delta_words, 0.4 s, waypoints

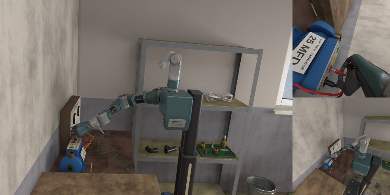R -411 659 1489, -83 51 23, -27 -1 -96, 1, tips 17 34 107, 18 56 109, 7 45 62, -10 43 56, -22 42 51. Base. Camera 851, 2 24 97, 100 -8 0

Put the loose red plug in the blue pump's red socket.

R right 1 down 10 tipaway 0 close 1t501506497i502494497m500500500r500500500l501500500 B500500500
